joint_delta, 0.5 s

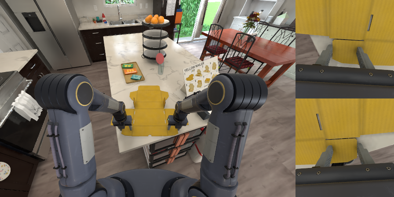R joints -25 38 -28 114 0 33 2, 418 -176 15, 0 6 -100, 0 -100 -6, 57. L joints -29 39 -27 113 1 33 6, 416 147 15, 0 -7 -100, 0 -100 7, 57. Torso joints 582. Base. Head 0 46. Camera 54 0 682, 70 0 -72, 0 -100 0

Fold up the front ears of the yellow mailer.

R476495510499510511520497 L518475501501497515480497 B500500500 E500500
